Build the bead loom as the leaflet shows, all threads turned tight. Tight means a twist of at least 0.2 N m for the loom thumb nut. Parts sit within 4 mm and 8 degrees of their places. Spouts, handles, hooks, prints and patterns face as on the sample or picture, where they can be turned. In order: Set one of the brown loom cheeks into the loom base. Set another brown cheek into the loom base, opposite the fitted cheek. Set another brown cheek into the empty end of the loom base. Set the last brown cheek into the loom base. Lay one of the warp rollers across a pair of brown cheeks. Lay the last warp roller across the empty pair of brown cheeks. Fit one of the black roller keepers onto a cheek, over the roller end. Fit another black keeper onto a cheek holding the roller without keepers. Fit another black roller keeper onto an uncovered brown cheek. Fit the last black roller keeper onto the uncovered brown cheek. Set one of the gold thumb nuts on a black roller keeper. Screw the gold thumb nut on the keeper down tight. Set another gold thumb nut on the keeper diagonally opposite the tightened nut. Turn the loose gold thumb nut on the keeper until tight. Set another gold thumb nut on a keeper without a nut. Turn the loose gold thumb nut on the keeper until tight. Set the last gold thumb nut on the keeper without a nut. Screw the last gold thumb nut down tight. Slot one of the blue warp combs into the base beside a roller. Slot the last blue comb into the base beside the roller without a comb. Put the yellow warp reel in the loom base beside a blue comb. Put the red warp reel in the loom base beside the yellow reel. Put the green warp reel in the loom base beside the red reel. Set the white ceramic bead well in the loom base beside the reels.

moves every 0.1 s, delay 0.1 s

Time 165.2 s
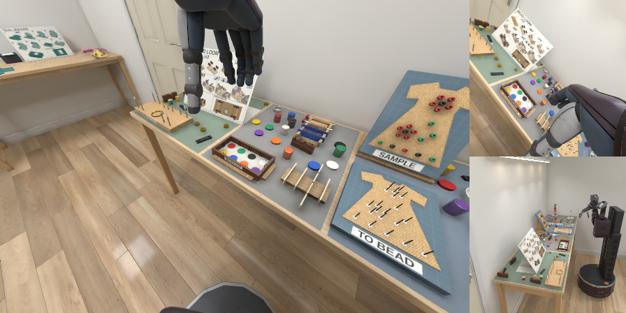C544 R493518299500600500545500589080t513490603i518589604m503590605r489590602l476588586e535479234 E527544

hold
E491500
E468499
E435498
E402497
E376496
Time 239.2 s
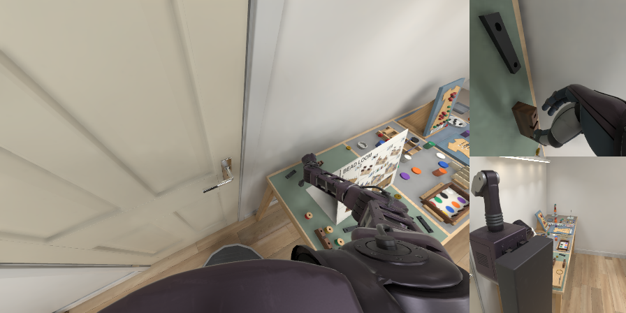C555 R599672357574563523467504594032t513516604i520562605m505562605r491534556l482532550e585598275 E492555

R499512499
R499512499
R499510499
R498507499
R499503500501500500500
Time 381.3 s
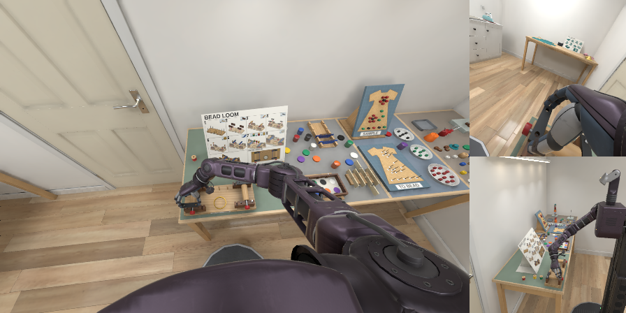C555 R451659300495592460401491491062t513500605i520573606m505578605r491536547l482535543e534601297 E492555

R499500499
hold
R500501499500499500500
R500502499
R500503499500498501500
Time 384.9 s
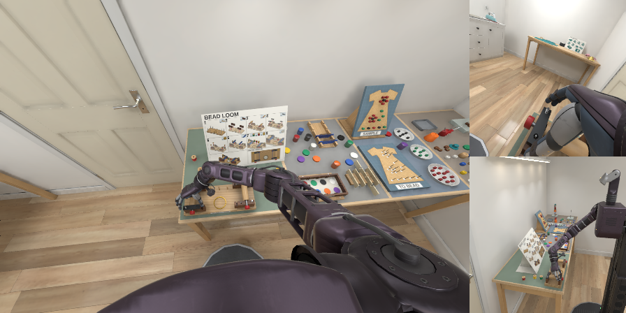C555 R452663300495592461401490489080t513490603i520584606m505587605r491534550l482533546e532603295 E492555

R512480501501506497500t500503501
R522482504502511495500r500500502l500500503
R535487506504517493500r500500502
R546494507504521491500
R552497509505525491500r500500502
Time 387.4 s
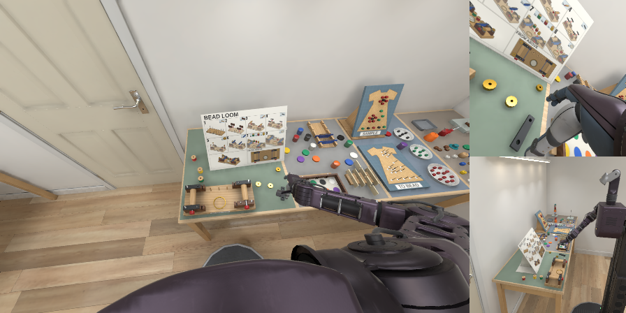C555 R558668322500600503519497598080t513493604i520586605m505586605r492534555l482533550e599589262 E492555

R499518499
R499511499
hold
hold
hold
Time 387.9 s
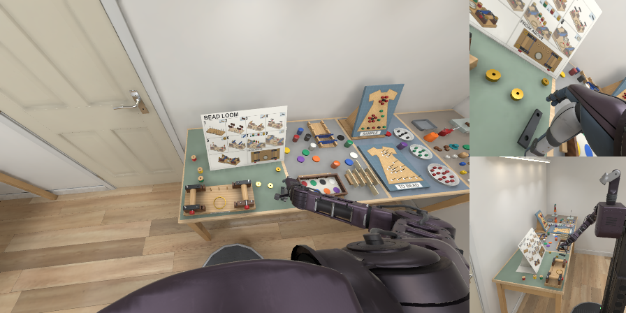C555 R558674321500600503518497598080t513493604i520586605m505586605r492534555l482533550e597592262 E492555

R499502500
R499506501
R499512501
R499516500500501499500
R498517500
R499515500
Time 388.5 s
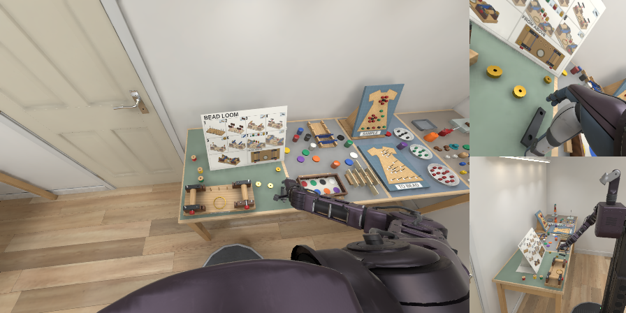C555 R558679322501600503519497598080t513493604i520586605m505586605r492534555l482533550e594596262 E492555

R499510500
R499505500
hold
hold
hold
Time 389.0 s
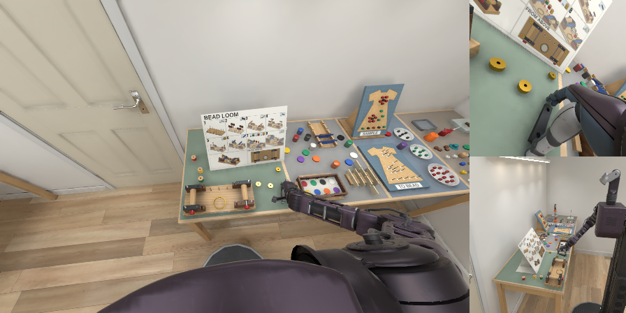C555 R558682322501600503519497598080t513493604i520586605m505586605r492534555l482533550e593598261 E492555

Rt500505500i499496500m500495500
hold
R500500499t500505500i500496500m500495500
Rt500504500i500496500m500495500
Rt499505500i500496500m500495500
R499500500t499503500i500496500m500495500
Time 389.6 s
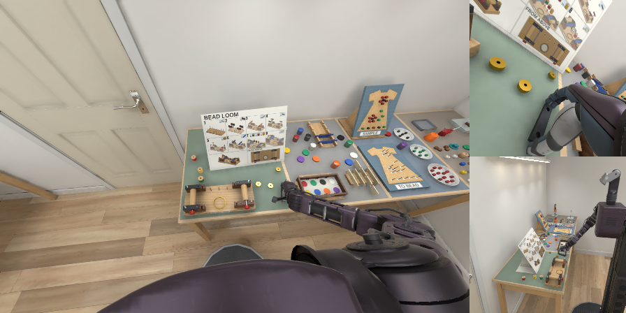C555 R558683322501600503519497598067t513499604i520579606m505579605r492534555l482533550e593598261 E492555

Ri500501500m500499500
Rt501507501i500499500m500498500r500500499
Rt501513501i500496501m500496500r500500497l501500498
Rt501514501i500494501m500494500
Rm500493500
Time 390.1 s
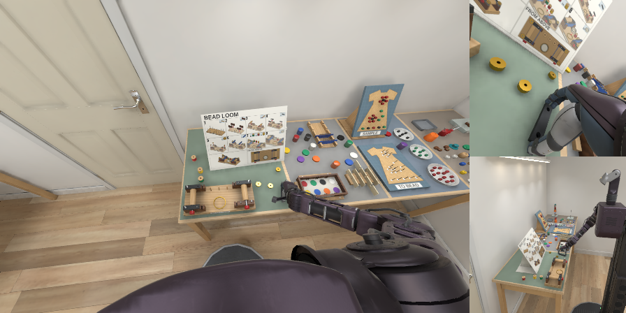C555 R558682322501600502519497598066t513500605i520579606m505579605r492534553l482533548e593598261 E492555

Rr500500498l501500498
Rr500500498
Rr500500498l500500498
hold
R499499500r500500498l500500498
R499496500
R499491500
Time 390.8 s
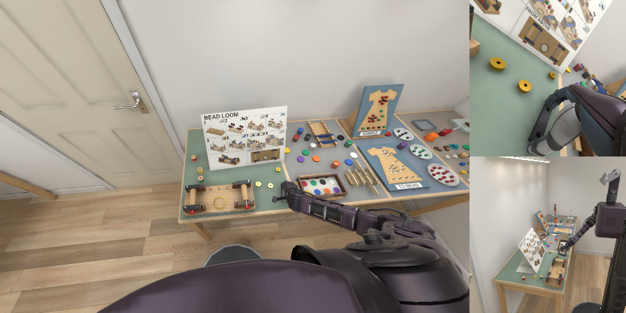C555 R558682322501600503519497598065t513500605i520579606m505579605r492533549l482533545e593598261 E492555

R499483500r500501498l500501499
R499475500
R500469500e514481503
R499466500e515478504
R499465500
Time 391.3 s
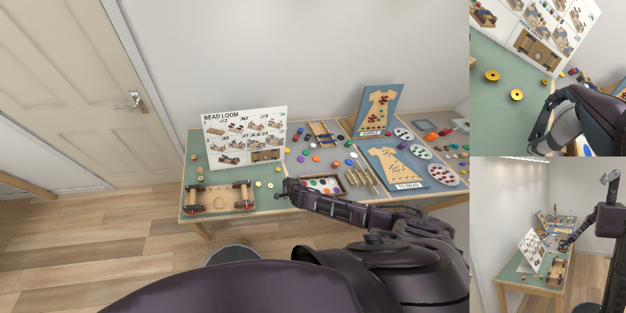C555 R558669322501600503519497598065t513500605i520579606m505579605r492534548l482534544e599590262 E492555

R498466499500498500500
R495470499500494500500
R490477497500489500500
R483486495500483500500
R478493493500477500500
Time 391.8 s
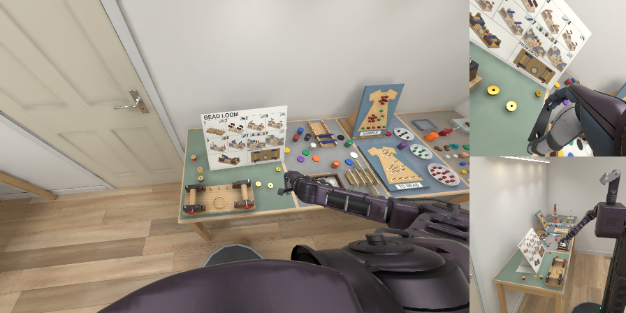C555 R554656321500600503505497600065t513500605i520579606m505579605r492534548l482534544e603582263 E492555

R475497492499473500500t502513500i499494500r500501499l500501499
R474499491499471500500
R473499491500470500500
R473500491500470500500
R473499491500471500500
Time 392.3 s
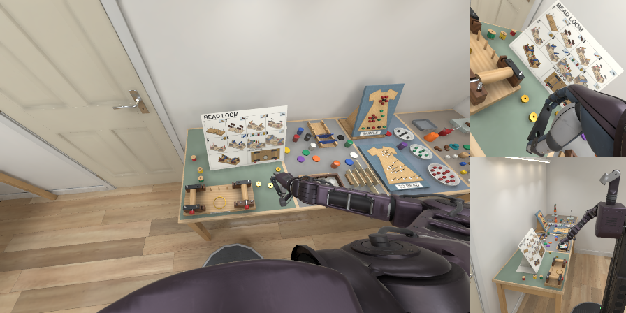C555 R542655316500600502457498590065t514500604i520579605m505579605r492535547l482535543e603580265 E492555

R473500491500471501500t499513501r499501500
R473500491500471501500
R474500491499470500500
R473499491499470500500e490492527
R473499491500470500500e488490530
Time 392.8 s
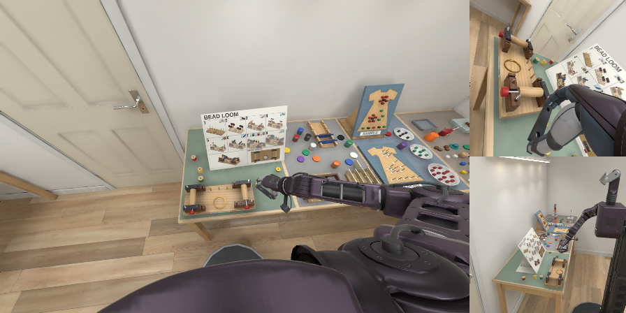C555 R528656312498600501418498558065t514500605i520579605m505579605r491536547l482535543e600579274 E492555

R473500491500470500500
R473500491500470500500
R473500491500471501500
R474501491500472501500
R478504492500476500500
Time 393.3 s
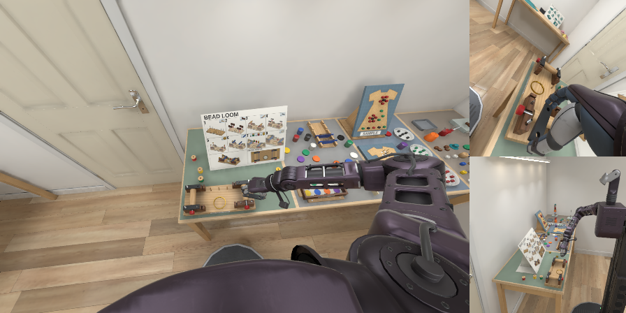C555 R515656307497600500401497511065t514500605i520579605m505579605r491536547l482535543e590573291 E492555

R483506494500481500500
R489507495500487500500
R493507496500493500500
hold
hold
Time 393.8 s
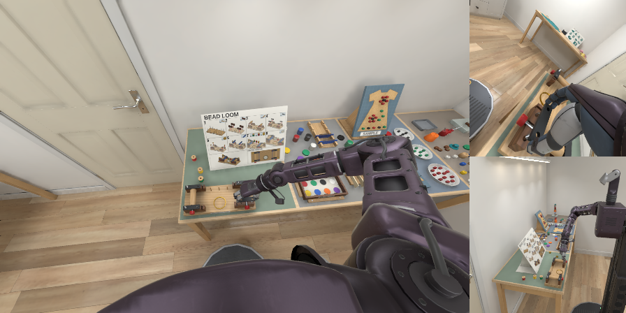C555 R511659306497600500400497491065t514500605i520579605m505579605r491536547l482535543e583572298 E492555

R499500499t499513500
hold
hold
R499500499
R499501498501499499500
R499503498
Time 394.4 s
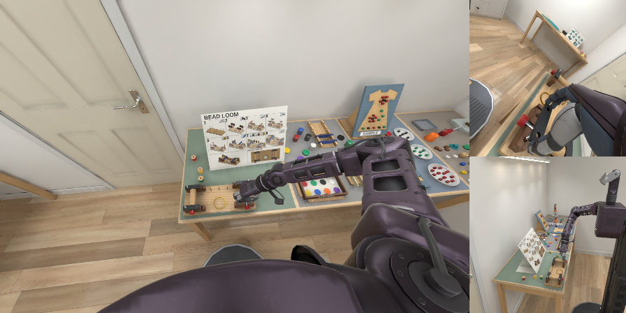C555 R511659306497600500400497491065t513500605i520579605m505579605r491536547l482535543e583573298 E492555

R499504498
R499504499
R500503499
R500503499
R499504499
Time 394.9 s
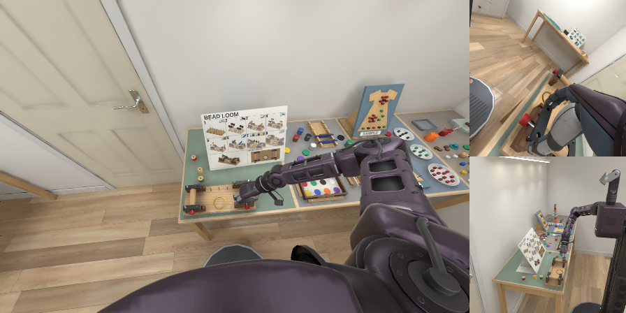C555 R511661305498600501401498490065t513500605i520579605m505579605r491536547l482535543e582574298 E492555

R499505499
R499505499
R499505499
R499505500
R499506500
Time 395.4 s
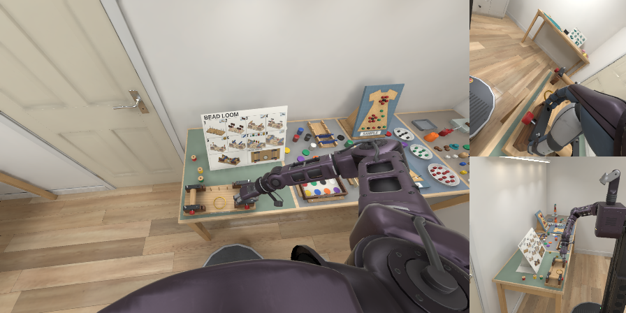C555 R511664305498600501401498490065t513500605i520579605m505579605r491536547l482535543e581575298 E492555

R499505499
R499505499
R499504499
R499503499
hold
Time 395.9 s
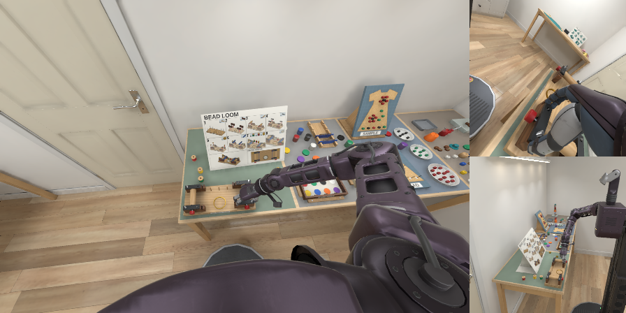C555 R511666305498600501401498490065t513500605i520579605m505579605r491536547l482535543e580577298 E492555

R499501499
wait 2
R499500500t501510501i500496501m500495500
R499499500t500503500i500499500m500498500
Rt500499500i500501500m500501500
R500498499t500497500i500503500m500503500
R499495499t500495500i500505500m500505500
R499492499t500495500m500505500r500500503l500499503
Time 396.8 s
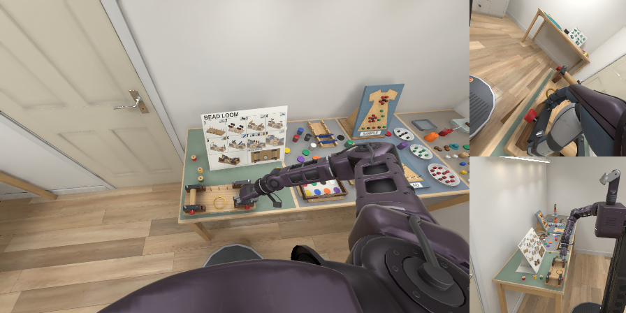C555 R511666305498600501401498490071t513498604i520581605m505581605r491536547l482535543e581577298 E492555

R499488499t500497500m500503500r500499503e507495497
R499485499r500498506l501499505e508495496
R499486499r500499503l500500503
R499489499r500500503
Rr500500502l500500501
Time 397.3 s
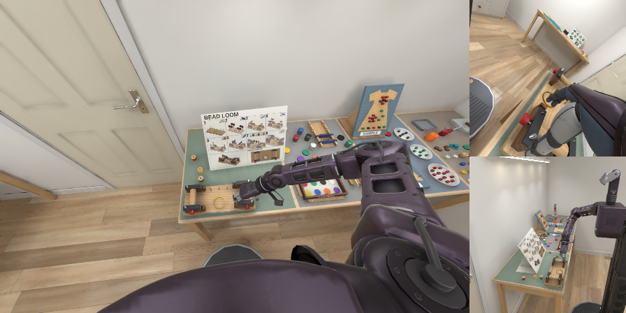C555 R511660305498600501401498490078t513494604i520584605m505585606r491534552l482534548e584574297 E492555

Rl500500501
Rr500500502
Rl501500501
Rr500500501
hold
R499499499l500499501
R499499498
hold
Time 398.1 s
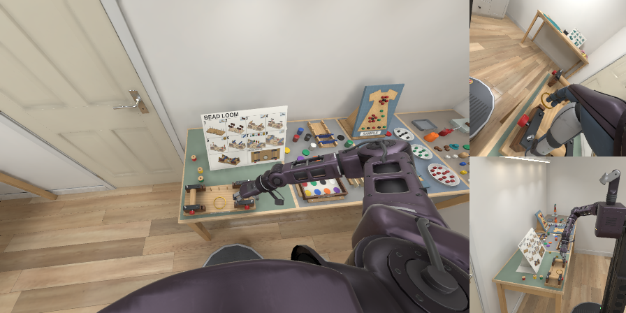C555 R511659305498600501401498490078t513494604i520584605m505585606r491534555l482533550e584574297 E492555

hold
hold
R502500502500503500500t500506500i500494500m500495500
R506500505500507500500t500512500i500488500m500489500
R513500510500513500500t500512500i500489500m500489500
R519499514500518500500t500510500i500489500m500489500
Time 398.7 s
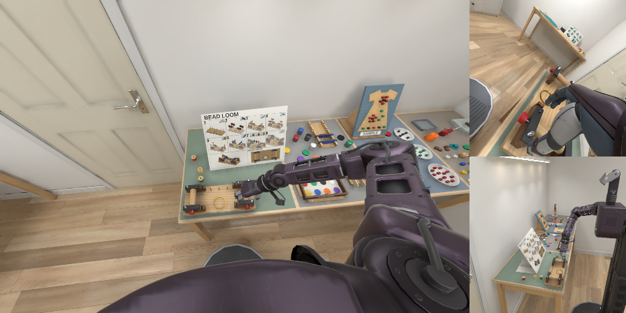C555 R513659307497600501400497499058t513504605i520574605m505575606r491534555l482533550e586574294 E492555

R525499519500523499500t500503500i500498500m500495500
R528500523499526499500t500511499i500494500m500495499r500500499l501500499
R529500524499528499500t500504500m500495500r500499500l501500500
R529500524500528499500t500504500m500495500
R530500525500529499500t500509499i500495499m500495499
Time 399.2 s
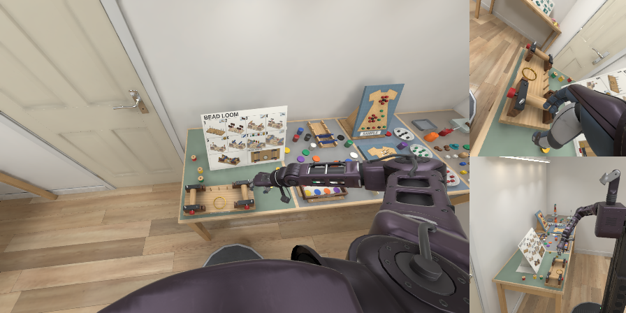C555 R527659318499600500409499542040t513513605i520566606m505566605r491533555l482533550e595576284 E492555

R531500525500528499500t502524495i499488498m500489497r500500498l500500498
R529502523500527499500t500505499i500496499m500497499r500501500l500501500
R526505521500525500500t500492501i500503501m501503501l500500501
R520511517500520500500t499486502i501507501r500500501
R514518512500514499500
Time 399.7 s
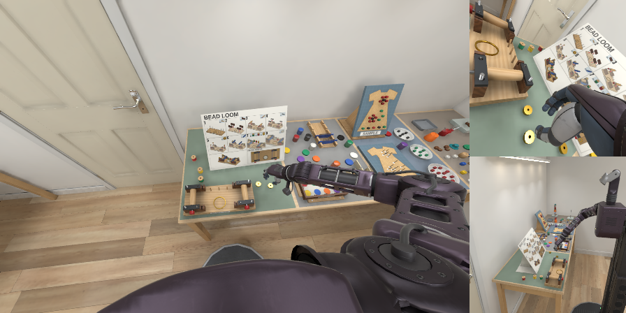C555 R541661329499600500436500577033t513517604i520563605m505564605r492534555l482533550e598580276 E492555

R506524506500508499500
R502526502
R499521500501501500500
R499514500
R499507499
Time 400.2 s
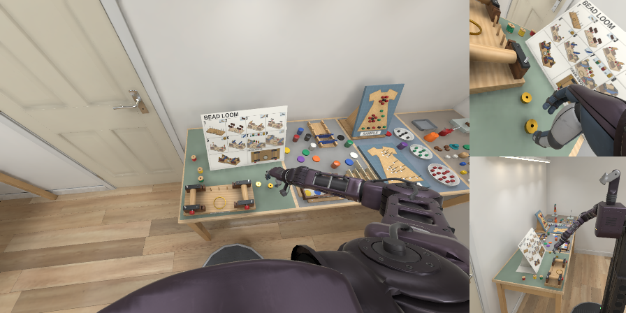C555 R543672331500600500442500581038t513514604i520565605m506565605r492534555l482533550e594587275 E492555

hold
R499500500
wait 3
R499502499
R499506499
R499512500
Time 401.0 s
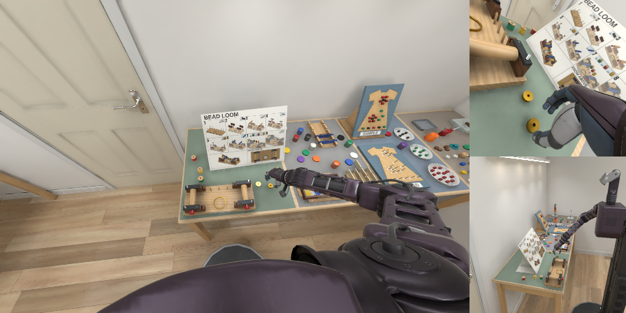C555 R543673331500600500442500581038t513514604i520565605m506565605r492534555l482533550e594588275 E492555

R499517500
R500518499
R499516499
R499510500
R499505500
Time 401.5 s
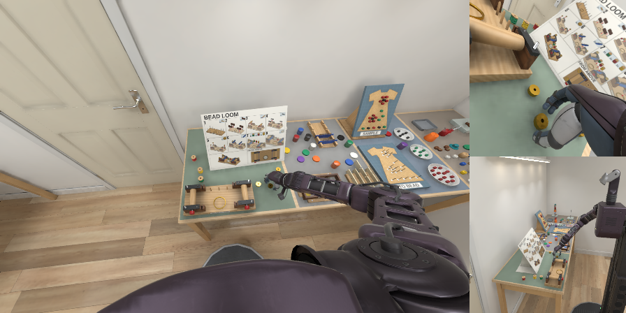C555 R543681331500600500442500581038t513514604i520565605m506565605r492534555l482533550e590593276 E492555

R500502499
hold
hold
hold
Rt500505500i500495500m500495500
hold
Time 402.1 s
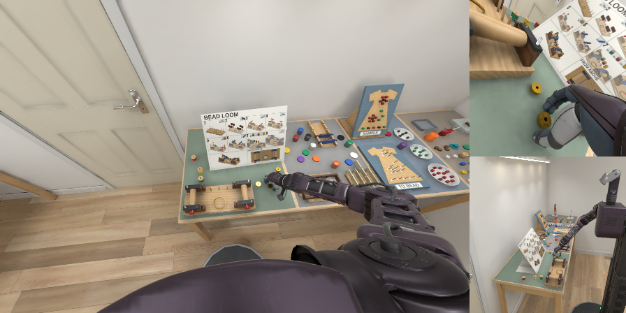C555 R543682331500600500442500581036t513515604i520564605m506564605r492534555l482533550e590593276 E492555

Rt500505500i500495500m500495500
Rt500504500i500495500m500495500
Rt500503500i500496500m500495500
Rt500503500i500495500m500495500
Rt500503500i500495500m500495500
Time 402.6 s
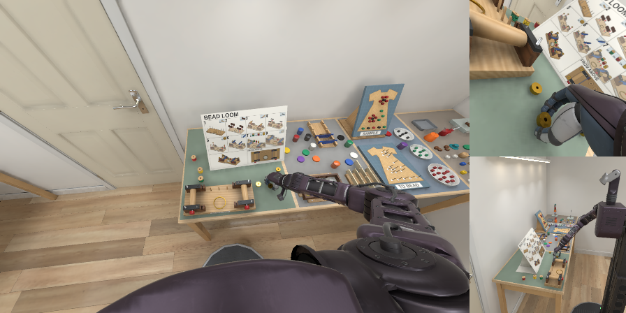C555 R543682331500600500442500581022t513521604i520556605m506556605r492534555l482533550e590593276 E492555

Rt500499500i500495500m499500500
Rt500503499i500499499m499499499
Rt501509498i499499499m500497498r500500498l500500498
Rt501512497i499498499m500495498
Rt501508498m500497499r500500497l501500498
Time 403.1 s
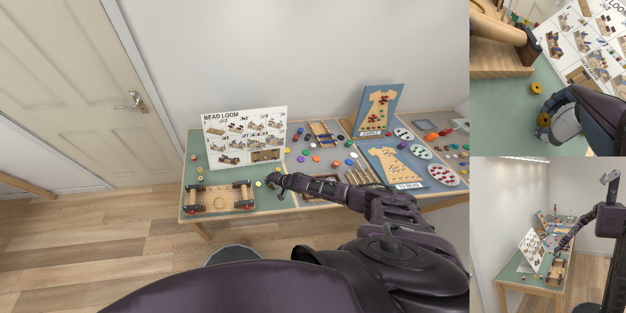C555 R543682331500600500442500581020t513522604i520555605m505555605r492534554l482533549e590593276 E492555

Ri499496499m500496499l501501498
Rt500507499r500500498
Rr500500498l500500498
Rr500500498l500500498
Rt500509498r500500498
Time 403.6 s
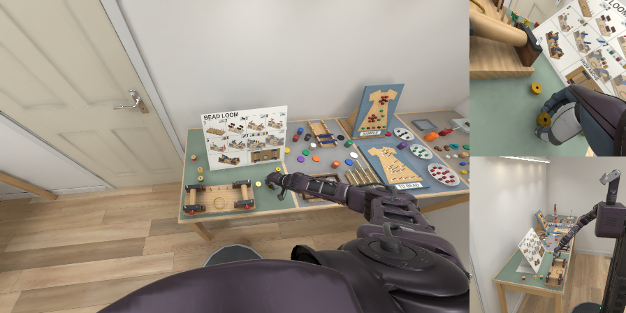C555 R543682331500600500442500581020t513522604i520555605m505555605r492533551l482533546e590593276 E492555

R499499500i500495499r500500498l500501498
R499495500r500501498
R499490500m500495499l500501498
R500481499m500495498r500501498
R499473499t501510498l500501499
R499467500r500501499
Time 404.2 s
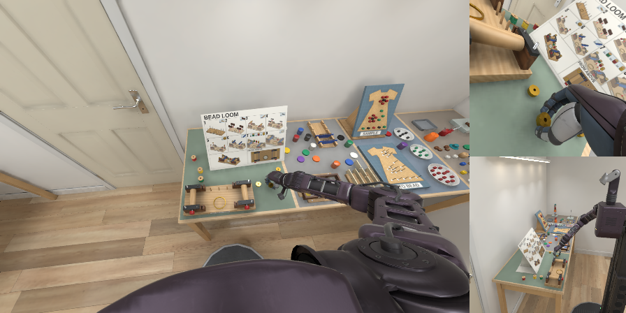C555 R543677331500600500442500581020t513522604i520555605m506554605r492535548l482535543e593589275 E492555

R499465500500499500500
R498466498500497500500t501511497r500501499
R496471497500494500500m499495498
R493479494499487500500e506477510
R490487491499480500500i499495498e502476516
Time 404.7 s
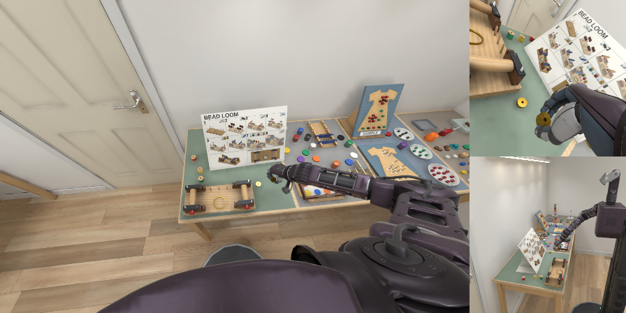C555 R543661331500600500437500578019t513522604i520555605m505554605r492536547l482535543e598579276 E492555

R488493489500474500500
R486497488500471500500
R487499489500471500500e490484522
R488500489500472500500e493497511
R486500487500472500500
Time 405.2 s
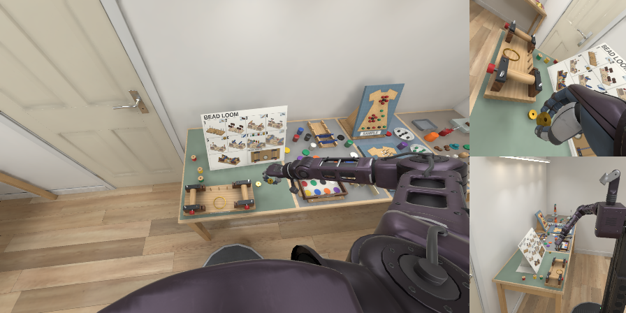C555 R537659325501600500409500542019t513523604i520555605m505554605r492536547l482535543e596571286 E492555

R485499486500470500500
R485498487500469501500
R486499487500469501500
R485500486500469500500
R486500487500469499500
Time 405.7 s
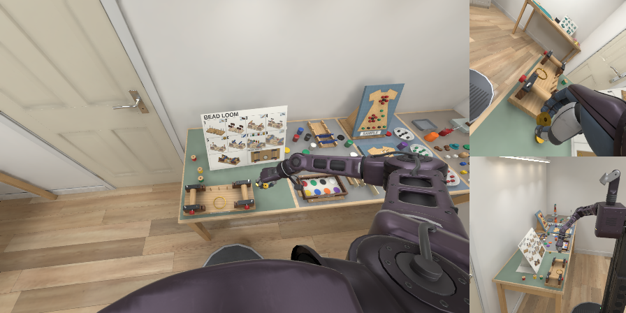C555 R531659319500600500400500492019t513523604i520555605m505554605r492536547l482535543e591576288 E492555

R486499487500469500500t499510497e483504515
R486499487500469500500
R486500487500469500500
R486500487500469500500
R486499487500470500500
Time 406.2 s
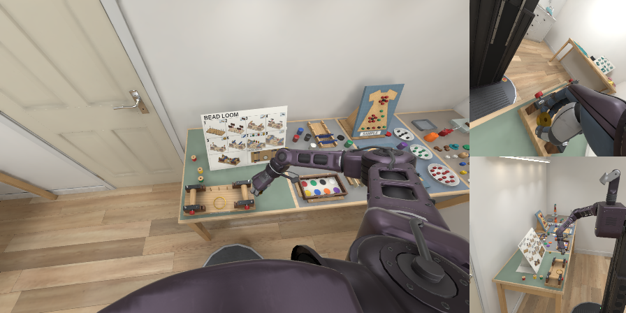C555 R524659313499600500419500441019t512522604i520555605m505554605r492536547l482535543e583579295 E492555

R486499487500470499500
R487500487500471499500e477500516
R488500488500473500500e477497517
R490499491500479500500
R493499494500486500500
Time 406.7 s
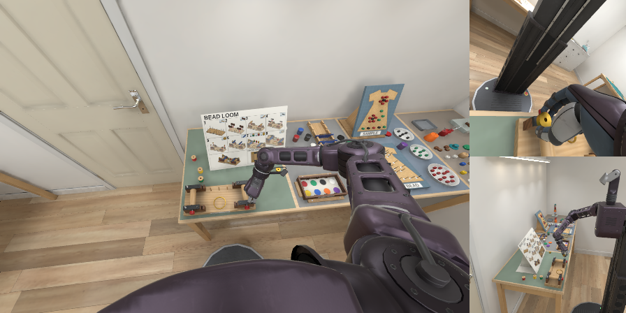C555 R518659307500600500457500410019t512522604i520555605m505554605r492536547l482535543e572578303 E492555

R496499496500492500500
hold
hold
R499500499
hold
hold
